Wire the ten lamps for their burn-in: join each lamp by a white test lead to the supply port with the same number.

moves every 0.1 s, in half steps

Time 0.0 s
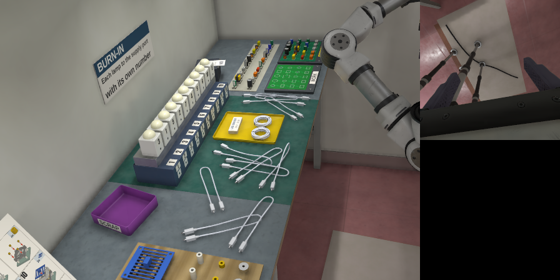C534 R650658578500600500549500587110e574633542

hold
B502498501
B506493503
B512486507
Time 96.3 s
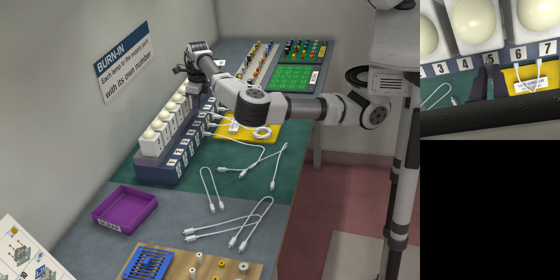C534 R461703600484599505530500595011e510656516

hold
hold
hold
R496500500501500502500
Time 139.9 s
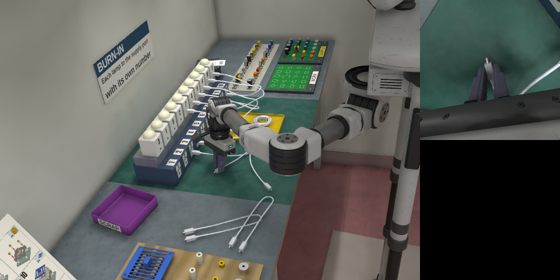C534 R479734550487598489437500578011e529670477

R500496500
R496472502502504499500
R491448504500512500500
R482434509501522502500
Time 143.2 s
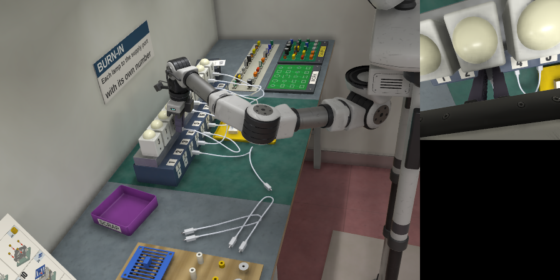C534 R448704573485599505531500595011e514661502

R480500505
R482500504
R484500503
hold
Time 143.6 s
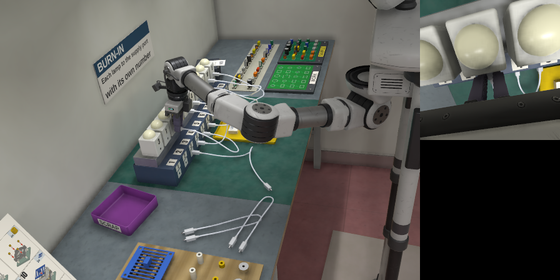C534 R447704573486599504531501595011e514661503

R490500503
R496500500
R499500498
R499500498
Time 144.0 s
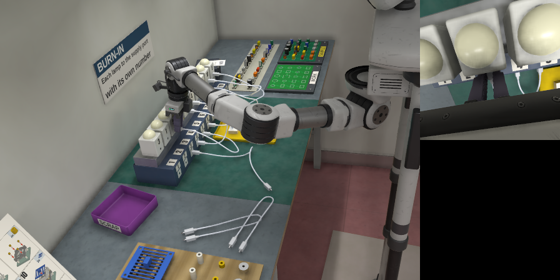C534 R447704573484599505531500595011e514661502

hold
R500500500
hold
hold
R501500497500500500510
R501500497500500500509
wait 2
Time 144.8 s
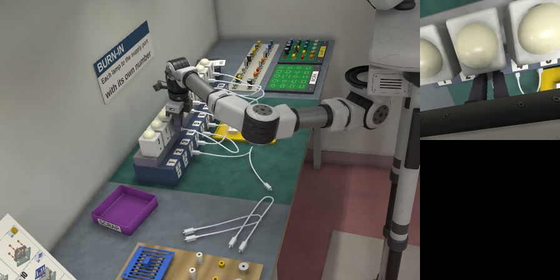C534 R447704573483598505531500595013e514661501

hold
hold
R504486498500498500500
R511464490500496500500
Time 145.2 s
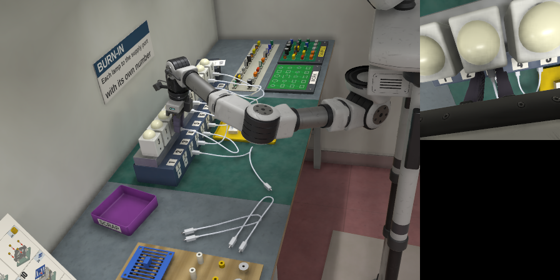C534 R448702572483598505530500595020e515661501

R523460464500488500500
R536478427500476500500
R544502398502464499500
R546516384500458500500e561510406
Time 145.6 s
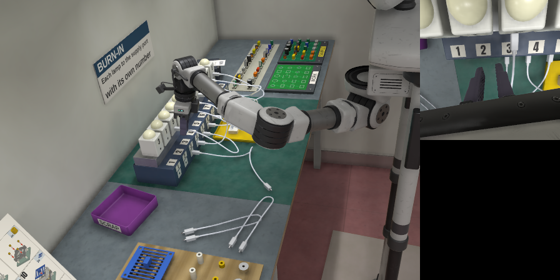C534 R455699556482598502511500599020e521658490

R547524381500456500500
R546528380501456502500
R545530378499456503500
R544532376499456503500
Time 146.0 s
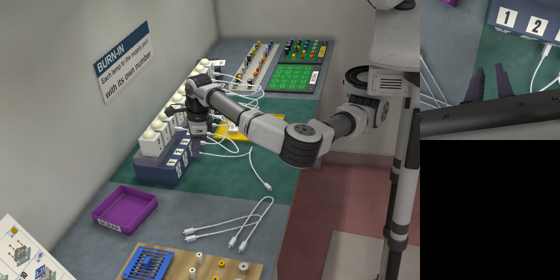C534 R464704531480598496480500598020e536660472

R542532377498456501500
R542532377498454501500
R543532379498454501500
R545532378497454504500
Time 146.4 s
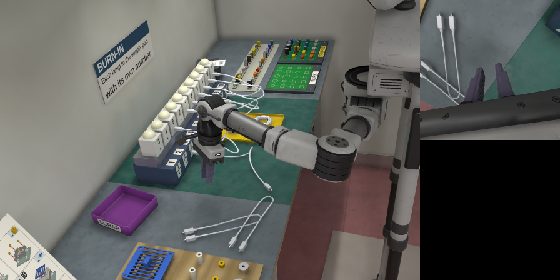C534 R473711506481598489449500586020e553663459

R545532378497456504500
R544532376496456502500e579520466
R543532379498456501500
R542532381496456502500
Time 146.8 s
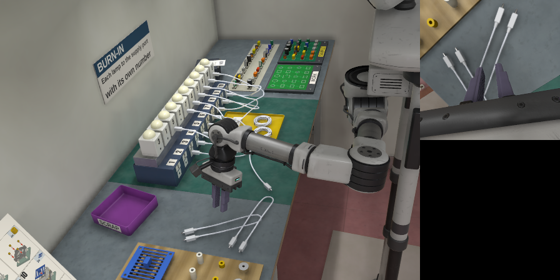C534 R481718480484597482425499566020e570666451

R539528392496460502500
R530522416498468501500
R520514446498480501500
R508506476
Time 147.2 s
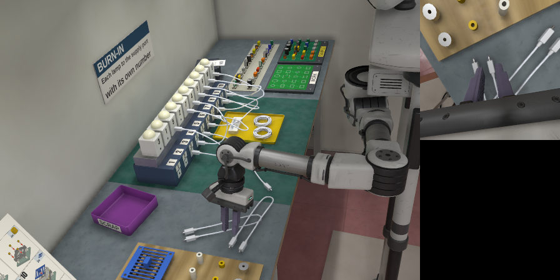C534 R487722465487597478413500550020e580668449

hold
hold
hold
hold
R504512507500498500500
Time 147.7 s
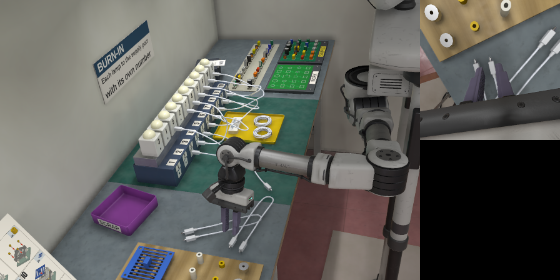C534 R487722465487597478413500550020e580668449

R503524512
R503528510
R502524504
R500514500
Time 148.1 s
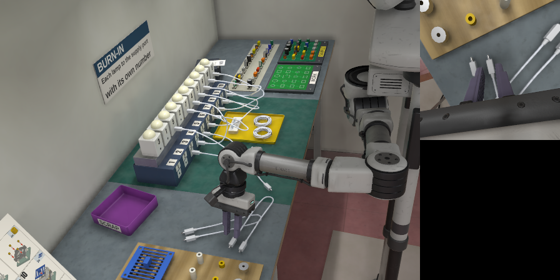C534 R487727467487597477413500549020e580670448

R500506500
hold
hold
R500514500
R500528500
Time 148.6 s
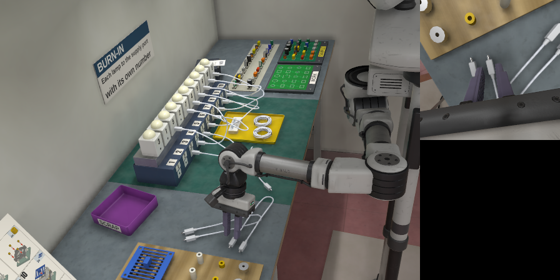C534 R487728467487597477413500549020e580671448

R500534500
R500528500
R500516500
hold
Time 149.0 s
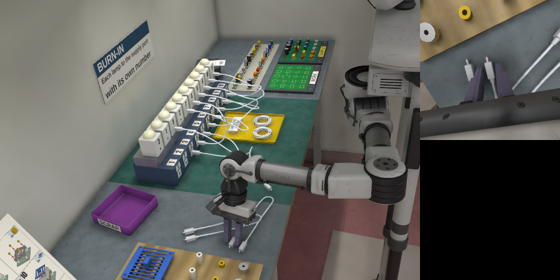C534 R487734467487597477413500549020e580674448

hold
R500500500500500500480
hold
hold
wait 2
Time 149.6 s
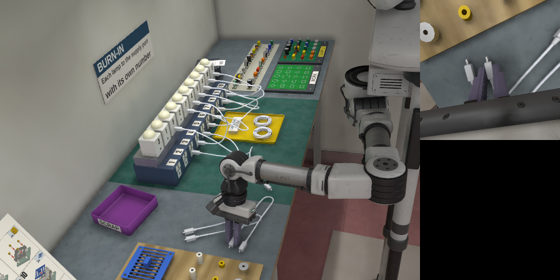C534 R487734467487597477413500549011e580674448

hold
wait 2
R493472504500504500500
R484446512500510500500e488480503
R463438534500524500500
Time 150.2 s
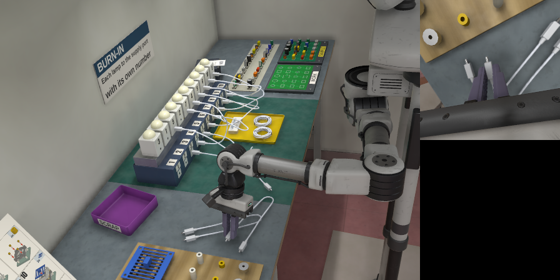C534 R485727468486597478416500554011e578671449

R443452557500538500500
R424470577500552500500
R416484592500560500500
R419490604500562500500
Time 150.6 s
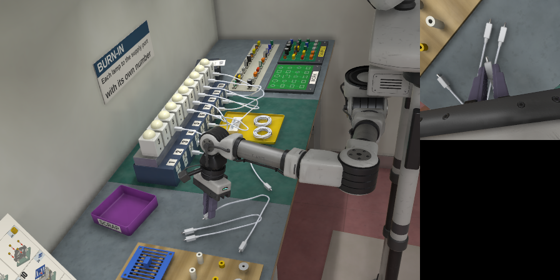C534 R470721485479597485441500581011e565669453

R430494612500562500500
R448500621501560502500
R466504626501558502500
R484506630501556502500e441512533
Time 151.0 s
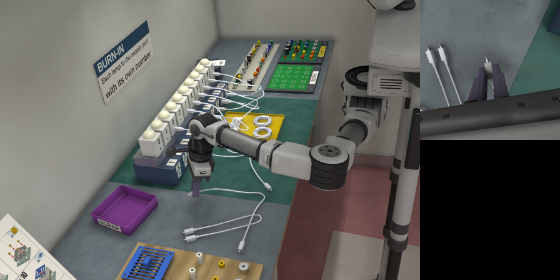C534 R461721510475597495480500598011e550669460

R495508631500552500500e443514534
R500510631502550499500
R501512629502548499500
R501514615502542504500
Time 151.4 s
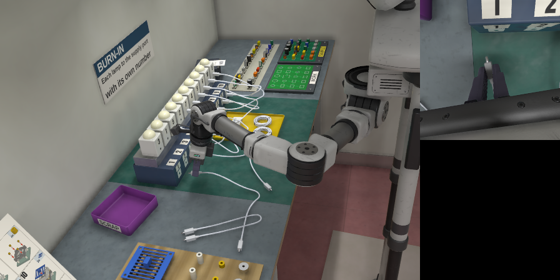C534 R461723537474597504515500599011e538671467

R499518598502534508500
R497520580504524513500
R497522562504514513500
R499514534503506510500
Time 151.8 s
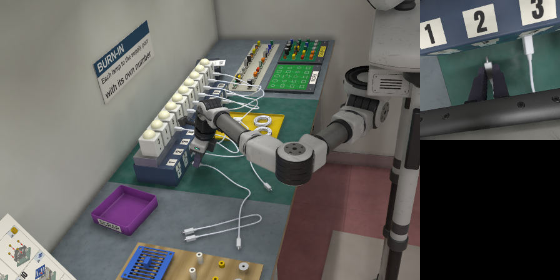C534 R460728553468594510530500595011e532674473

hold
hold
R499500498
hold
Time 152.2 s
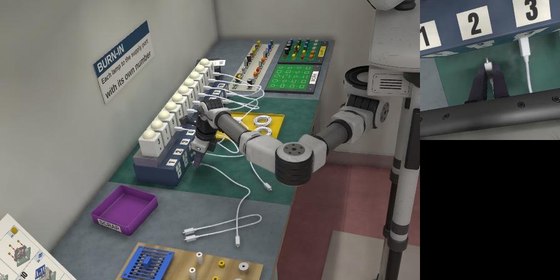C534 R460728553467594511530500595011e532675473

hold
hold
hold
hold
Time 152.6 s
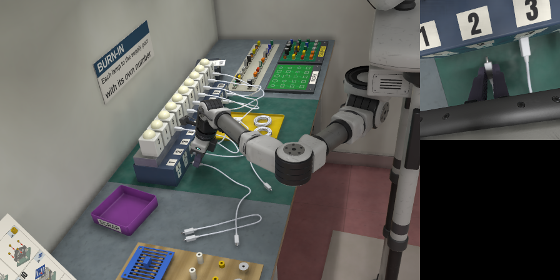C534 R460728553467594511530500595011e532675473

hold
R488500503500500496500
R478500506498500492500
R477500507498500492500
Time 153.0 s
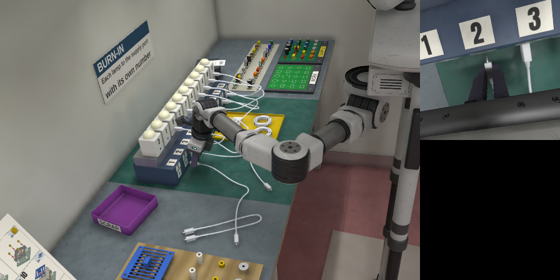C534 R457728554470595510530500595011e530675475

R482500504
R484500503
R485500505
R480500505
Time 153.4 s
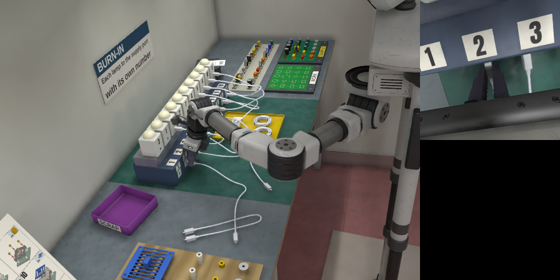C534 R455728555472595510531499595011e527674478

R480502505
R482502504499500503500
R482502504
hold
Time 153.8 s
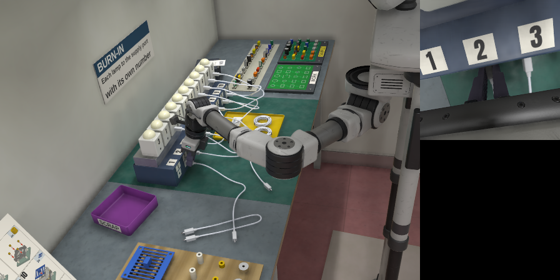C534 R454728555473596509531500595011e526674479

hold
R487502502
R492502502
R496502500
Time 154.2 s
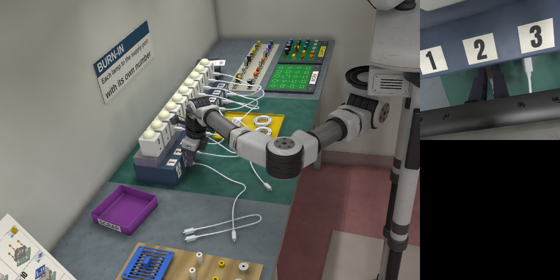C534 R454728555472596509531500595011e526674479

R497502499
hold
hold
R497502499500500500510
R497502499500500500509
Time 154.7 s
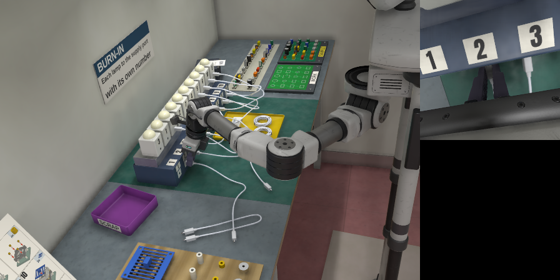C534 R454728555471595509531500595011e527674478

hold
hold
R504488498501498502500
R513466494500496500500
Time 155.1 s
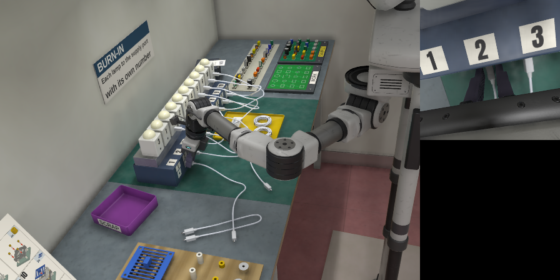C534 R454727555471595509531500595020e527674478

R523458473500486500500e518484482
R529472446499468498500
R533490422500452496500
R536498409500442496500
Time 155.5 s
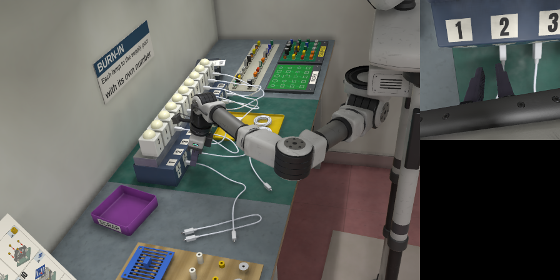C534 R459721545471596503511500599020e533670472

R538500404500438496500
R539502403500436496500
R538502401501436493500
R537500402502436495500
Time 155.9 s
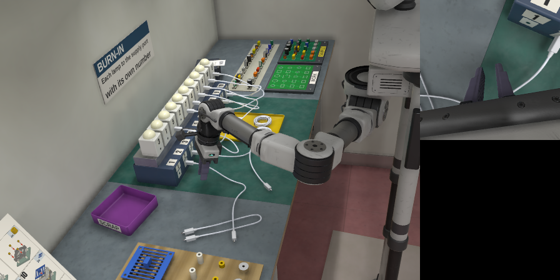C534 R467721525475596492466499594020e544668464

R537500402502436495500
R539502403502438495500e550502471
R539502403503438496500
R539500403503438496500
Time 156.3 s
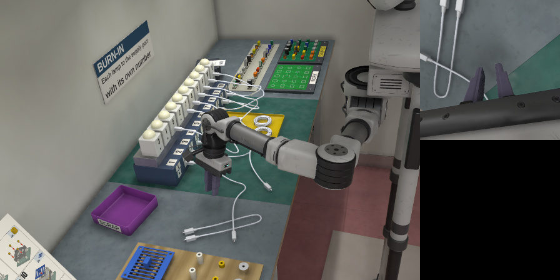C534 R475721504484597484429499570020e555668457

R538500404503436496500
R538502404503436496500
R538502404504438498500
R538500404504440498500
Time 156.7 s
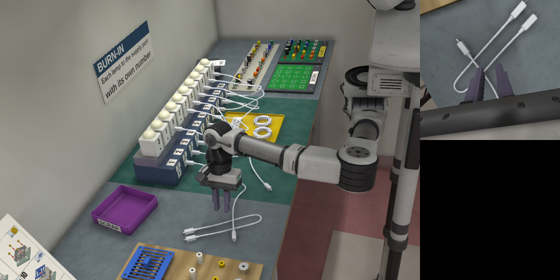C534 R482722484494598482405500532020e566667452

R533500417504446498500
R526500434502458499500
R516500459500474500500
R507500483500488500500
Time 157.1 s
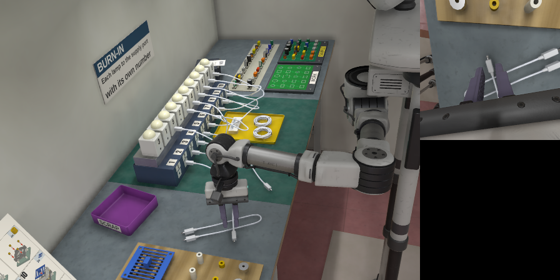C534 R488722470500598483400500501020e573667450

hold
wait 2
R500500500
R499512503e499514498
R502530508500498500500
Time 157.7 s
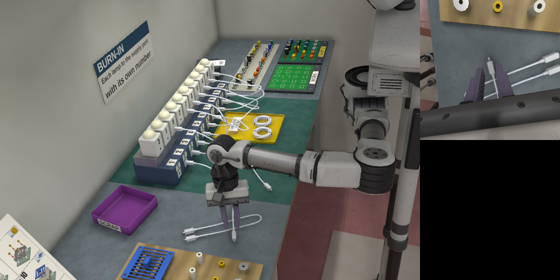C534 R488722470500598483400500500020e573668450

R502544513
R501544511500498500500
R502540508
R502534504
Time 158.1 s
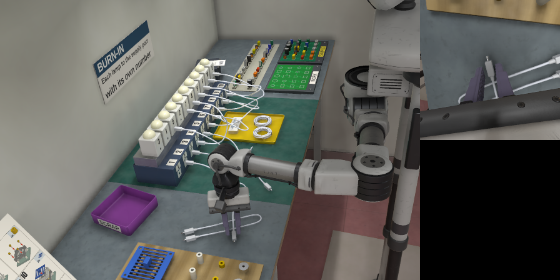C534 R488731472500599483400500498020e572673450

R501522502
R500510500
hold
hold
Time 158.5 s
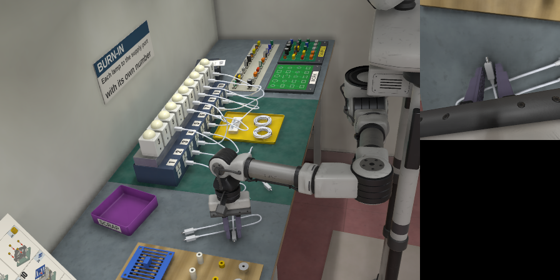C534 R488734472500599483400500498020e572674450

R500500500500500500480
hold
hold
hold
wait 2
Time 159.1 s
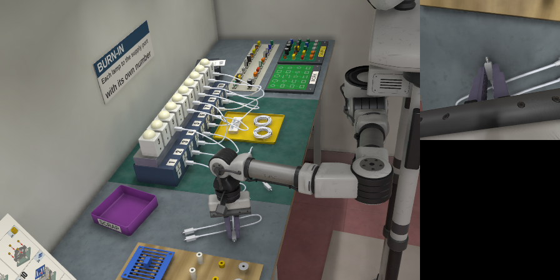C534 R488734472500599483400500498011e572674450

hold
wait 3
R495472503500504500500
R488444508500512500500
R473424527500524500500
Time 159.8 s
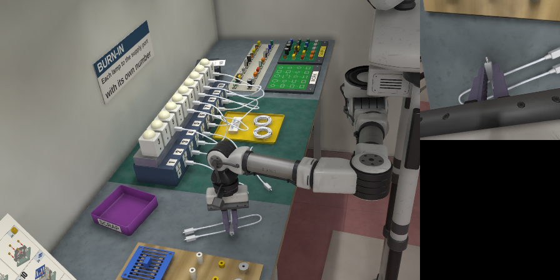C534 R487727473499599483400500504011e572671450

R458424545500536500500
R441428567500550500500
R432434580500558500500
R429438591500562500500
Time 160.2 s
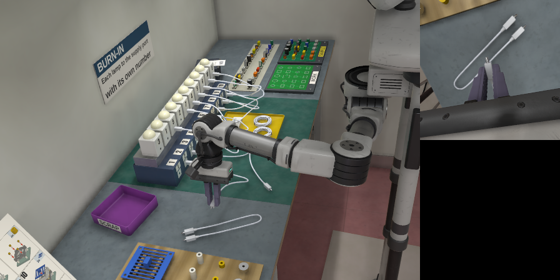C534 R475712488494599484408500539011e561664455

R432442598500564500500
R440448605501564502500
R453456612501564502500
R465466620500562500500
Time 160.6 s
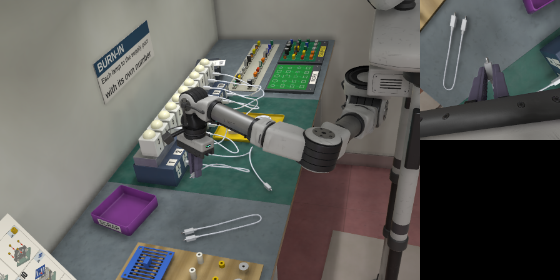C534 R464702510487599489435500576011e546659464

R475472626500562500500
R481478630500560500500
R485480630501560502500
R487484629501558502500
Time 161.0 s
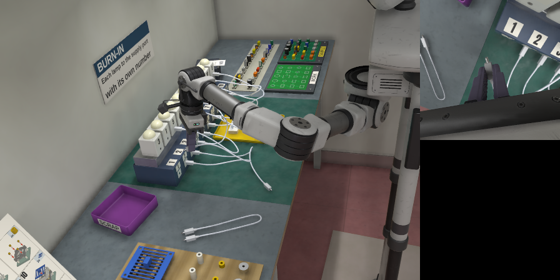C534 R460697537483598495473500596011e534657475

R490486630501558502500
R493490631501554502500
R498494628501548506500
R504502623501542511500e458510556
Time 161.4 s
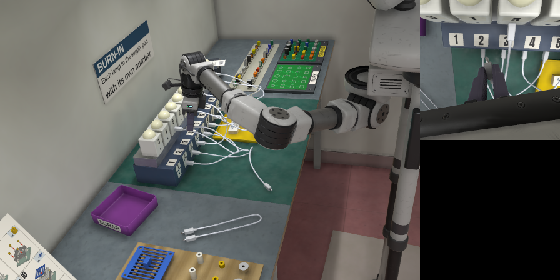C534 R459696563480598502510500600011e523657488

R509508618502538513500
R503518606503532510500
R492528588504524507500
R477536558503512505500
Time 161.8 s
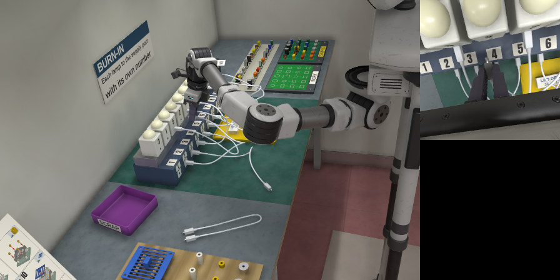C534 R459700584474596508530500595011e516659499

R470538530
R476526510
hold
R499500498500500500500
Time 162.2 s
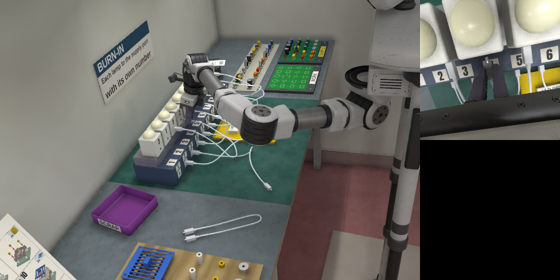C534 R455705586474596508530500595011e513662503

hold
hold
R500498500497500495500
R498494501497500490500
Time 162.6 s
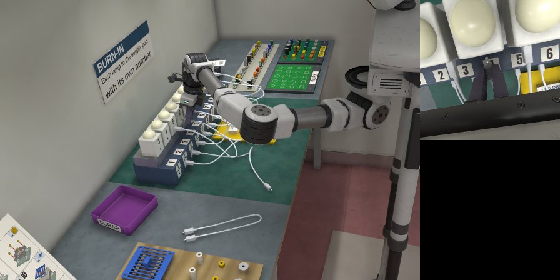C534 R456704586476597507530500595011e513662503

R496496502498500492500
R494498501
R492500502
R490500503
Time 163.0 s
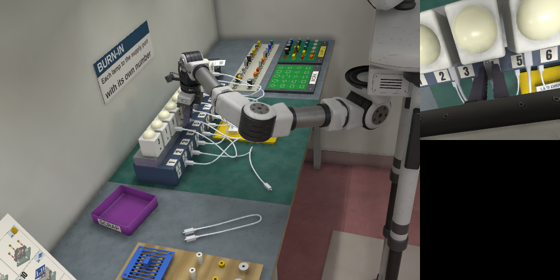C534 R454704586478597507530500595011e512662505

R488500503
R485500505
R480500505
R478500506
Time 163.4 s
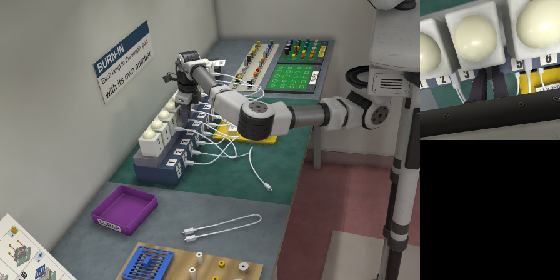C534 R453704587480598506531500595011e512662508

R478500506
R482500504
R482500504
R484500503
R487500502
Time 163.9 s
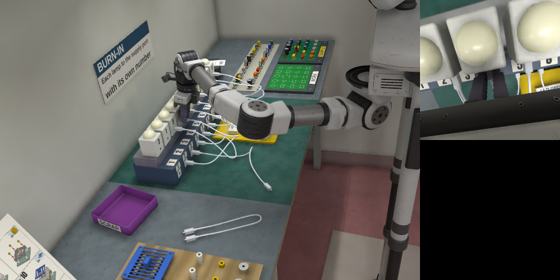C534 R452704587481598506531500595011e511662509

R494500501
R497500499
hold
R499500498
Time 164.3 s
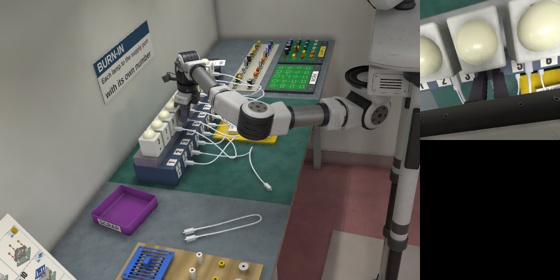C534 R452704587479598507531500595011e512662508

hold
hold
R499500498500500500510
R499500498500500500509
hold
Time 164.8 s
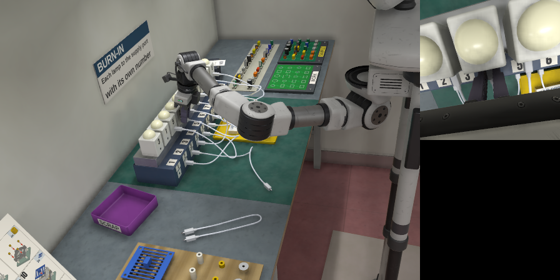C534 R452704587479597507531500595011e512662507

hold
R500500500
hold
R501496502
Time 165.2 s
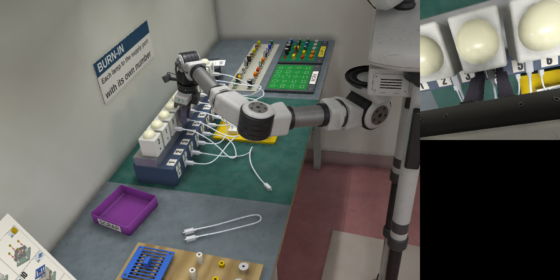C534 R452704587479597507531500595020e512662507

R505476496500498500500
R510456484
R515460448499492498500
R515478412497486495500
